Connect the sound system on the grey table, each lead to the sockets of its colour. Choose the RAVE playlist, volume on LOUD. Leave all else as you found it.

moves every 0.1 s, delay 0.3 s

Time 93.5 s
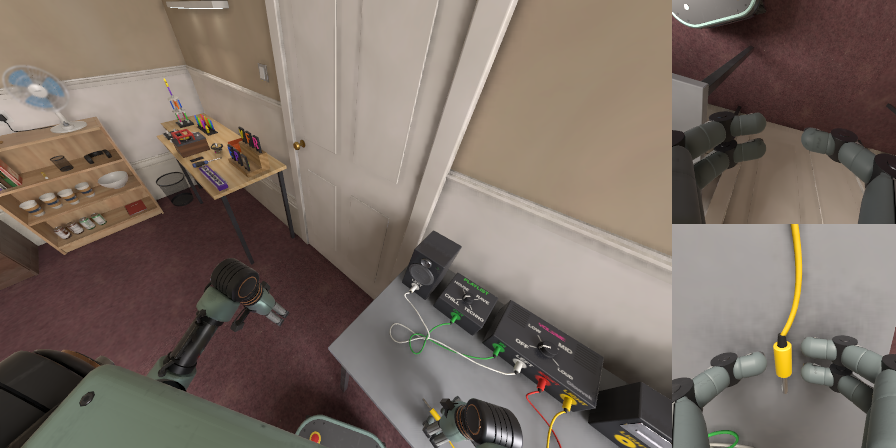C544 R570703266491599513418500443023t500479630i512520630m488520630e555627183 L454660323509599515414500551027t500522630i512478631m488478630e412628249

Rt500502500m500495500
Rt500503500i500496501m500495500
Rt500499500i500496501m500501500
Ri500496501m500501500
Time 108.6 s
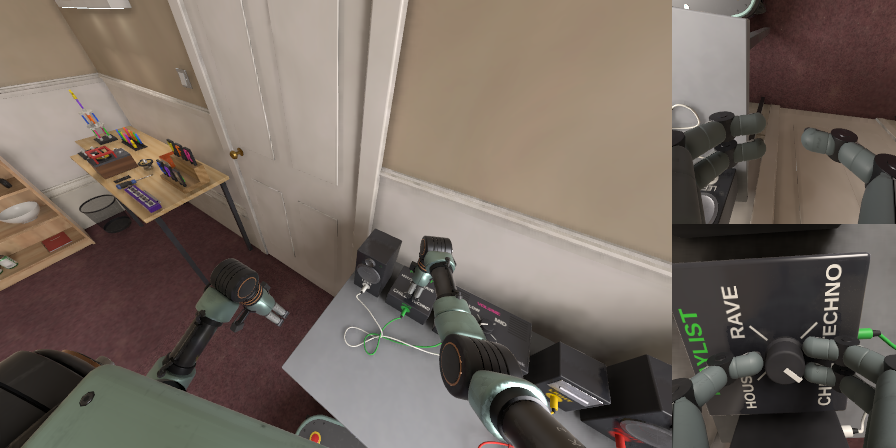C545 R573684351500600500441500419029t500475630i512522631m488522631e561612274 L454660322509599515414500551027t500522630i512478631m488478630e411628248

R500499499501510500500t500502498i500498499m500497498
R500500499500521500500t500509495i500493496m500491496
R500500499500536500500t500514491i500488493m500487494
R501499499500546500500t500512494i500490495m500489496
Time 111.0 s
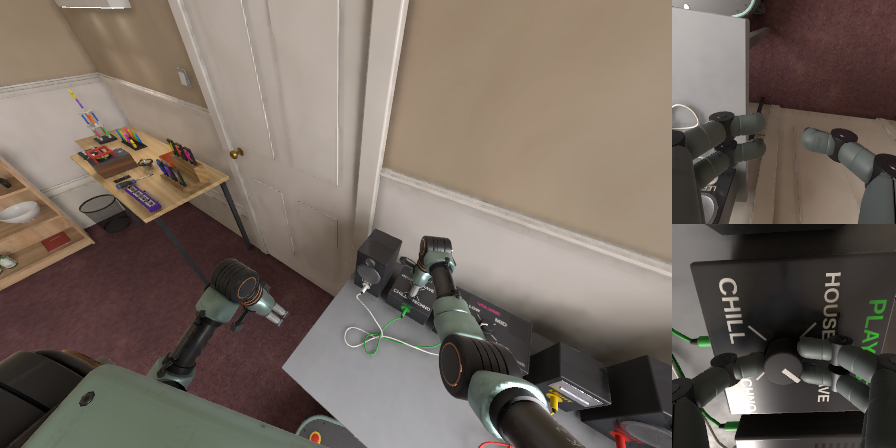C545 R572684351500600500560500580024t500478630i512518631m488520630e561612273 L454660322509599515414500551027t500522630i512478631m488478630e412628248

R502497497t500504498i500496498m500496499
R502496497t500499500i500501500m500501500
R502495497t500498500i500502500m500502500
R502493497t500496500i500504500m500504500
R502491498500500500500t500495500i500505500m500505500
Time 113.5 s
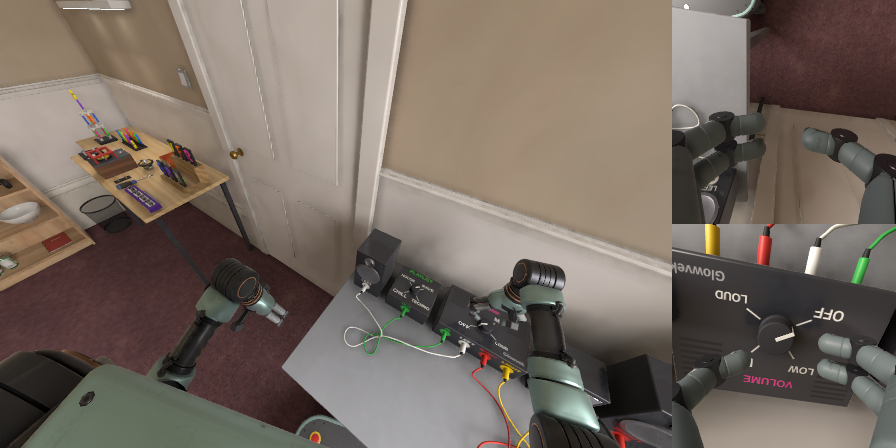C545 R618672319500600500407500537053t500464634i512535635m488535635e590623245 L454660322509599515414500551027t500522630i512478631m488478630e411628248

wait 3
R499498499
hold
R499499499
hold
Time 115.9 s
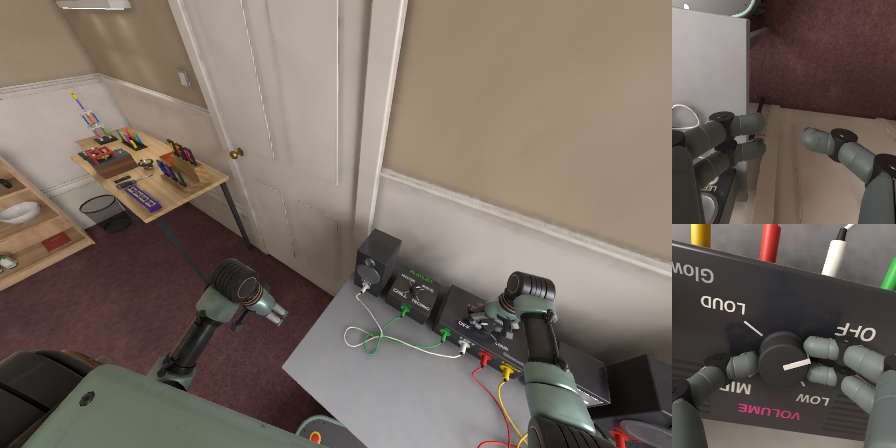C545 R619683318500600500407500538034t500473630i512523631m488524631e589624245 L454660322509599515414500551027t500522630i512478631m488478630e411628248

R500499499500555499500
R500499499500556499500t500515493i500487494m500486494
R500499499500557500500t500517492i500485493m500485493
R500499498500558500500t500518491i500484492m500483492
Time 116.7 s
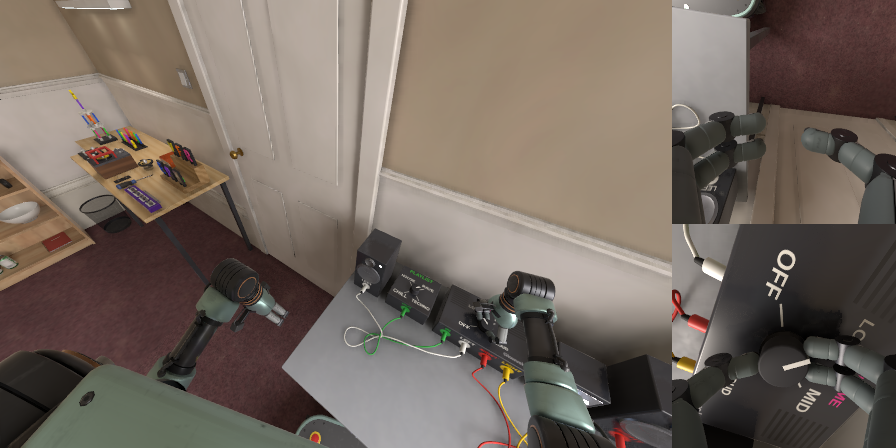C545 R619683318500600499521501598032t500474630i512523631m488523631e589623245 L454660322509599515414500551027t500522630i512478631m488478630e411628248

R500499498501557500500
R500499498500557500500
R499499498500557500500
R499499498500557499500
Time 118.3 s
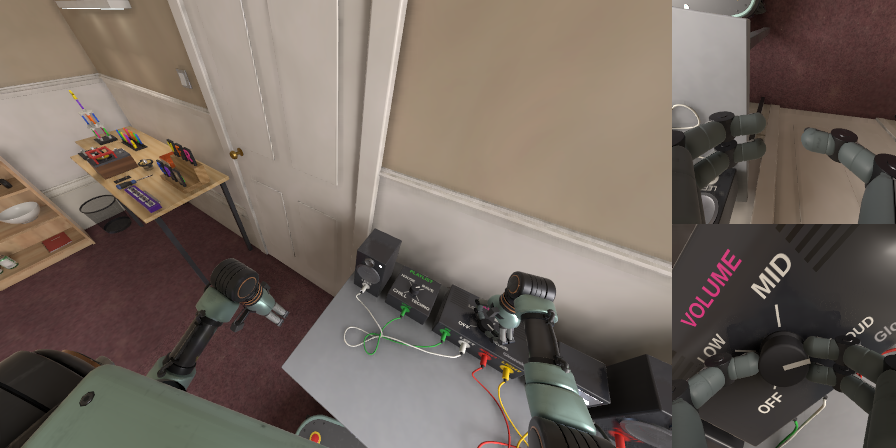C545 R619683318500600500514500401032t500474630i512523631m488523631e589624245 L454660322509599515414500551027t500522630i512478631m488478630e411628248

Rt500513495i500489495m500488495
R499498499t500504498i500496498m500496498
R499497499t500499500i500501500m500501500
R499496499t500498500i500502500m500502500
R499495499t500496500i500504500m500504500
R500494499t500495500i500505500m500505500
R500492499t500492504i500511504m500511504
R500485500
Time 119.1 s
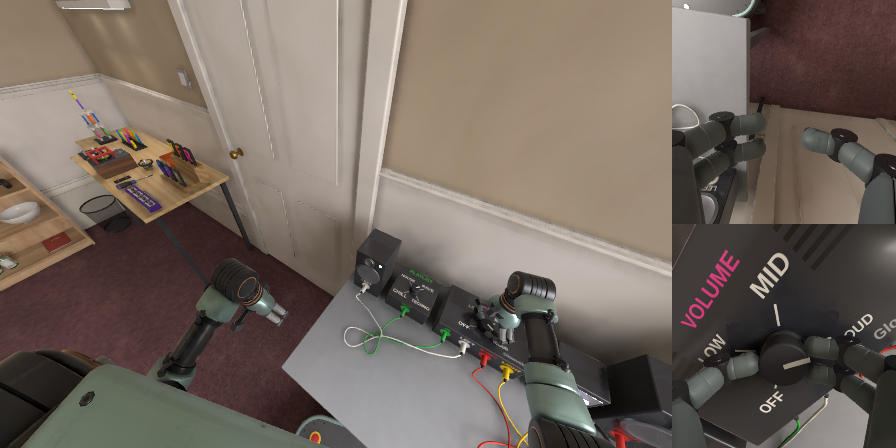C545 R619682318500600500514500401034t500472630i512524631m488524631e589624244 L454660322509599515414500551027t500522630i512478631m488478630e411628248

R499480498t500497501i500506501m500506501
R495482488500496500500t500496505i500510510m500510510
R488488475500491500500t500490513i500510512m500510512
R482490462500486500500
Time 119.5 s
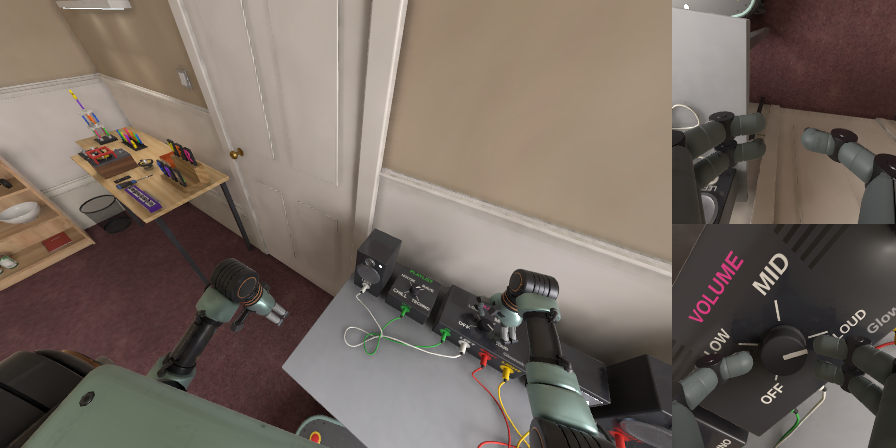C545 R619680318500600500514500401047t500467632i512531633m488531633e590623244 L454660322509599515414500551027t500522630i512478631m488478630e411628248

R478487454500484500500
R477486451499483500500t500498502
R475487450499483501500
R476489451500484501500
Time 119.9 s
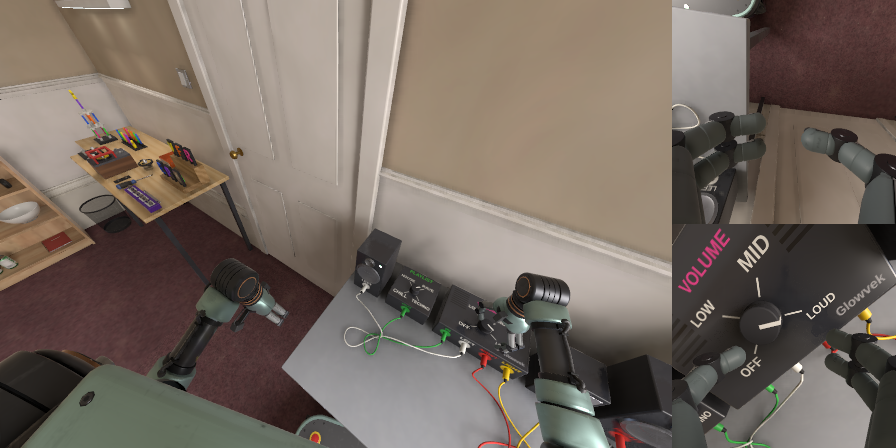C545 R616674312500600500522500403068t500458641i512543644m488544644e590626234 L454660322509599515414500551027t500522630i512478631m488478630e411628248

R476490451500485501500
R477492453499486501500
R480495458499488501500
R484499467500492500500
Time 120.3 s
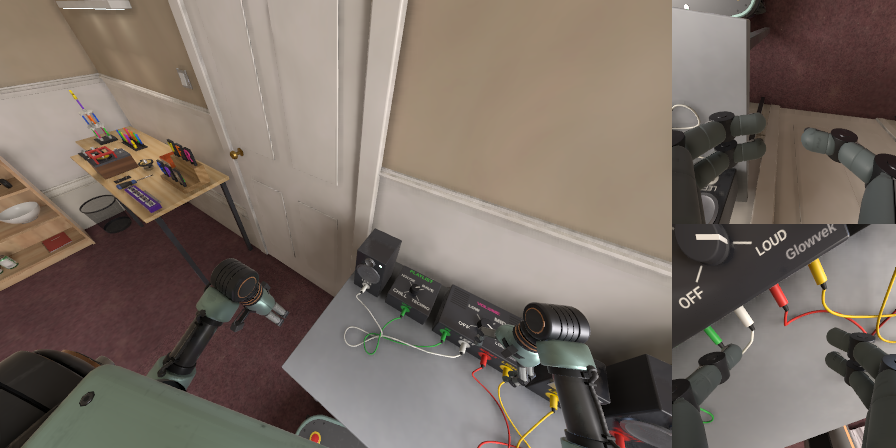C545 R605668290501600500547500412073t500454646i512544647m488545647e592627213 L454660322509599515414500551027t500522630i512478631m488478630e411628249

R488502477500496500500
R494502488
hold
hold
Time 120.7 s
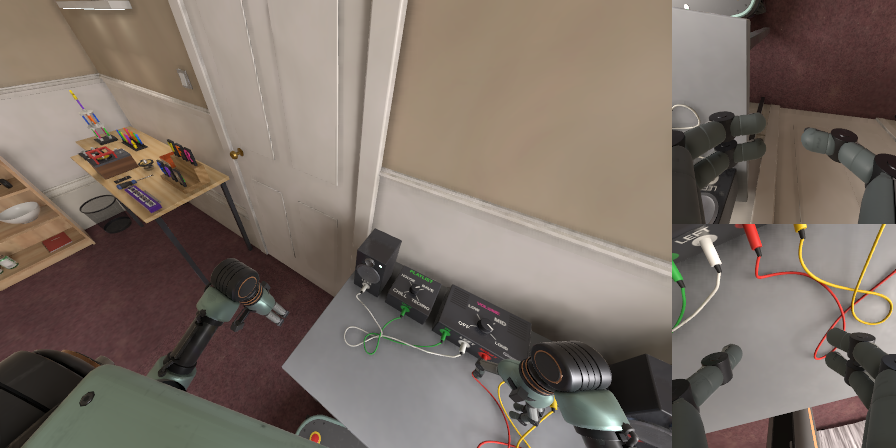C544 R596666273500600500562500421073t500454646i512544647m488545647e596622195 L454660323509599515414500551027t500522630i512478631m488478630e412628249

hold
hold
hold
hold
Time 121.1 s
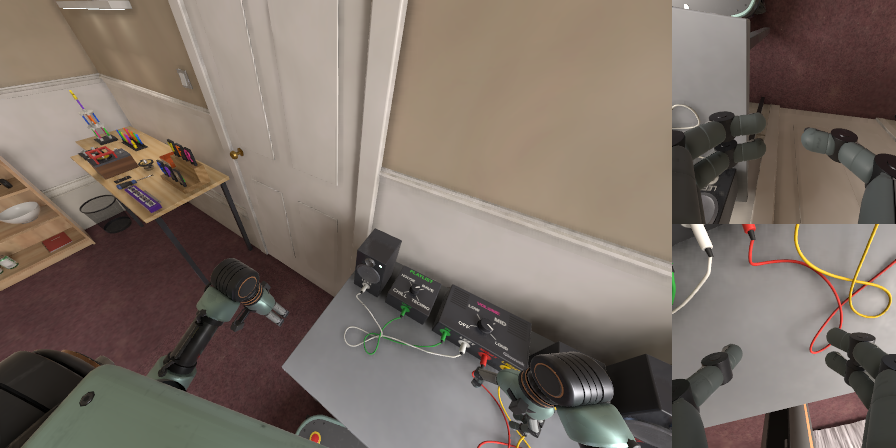C544 R595667270500600500563500422073t500454646i512544647m488545647e596621192 L454660323509599515414500551027t500522630i512478631m488478630e412628249

hold
hold
hold
hold
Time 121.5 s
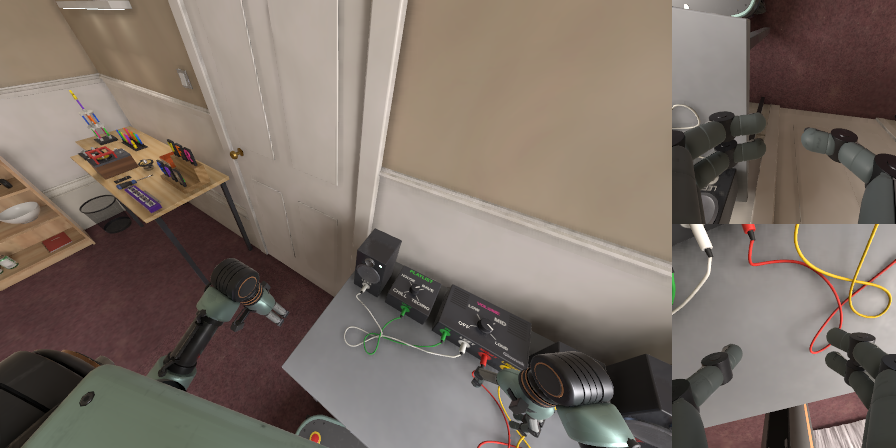C544 R595667270500600500562500422073t500454646i512544647m488545647e596621192 L454660323509599515414500551027t500522630i512478631m488478630e412628249

hold
hold
hold
hold
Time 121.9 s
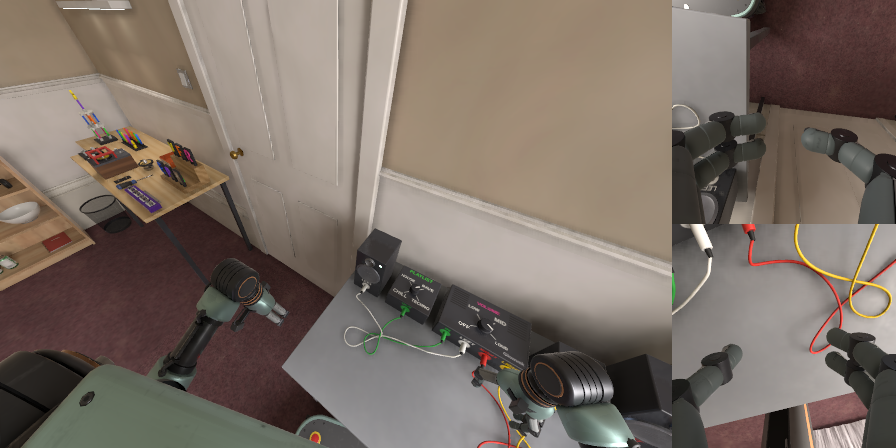C544 R595667270500600500562500422073t500454646i512544647m488545647e596621192 L454660323509599515414500551027t500522630i512478631m488478630e412628249

done
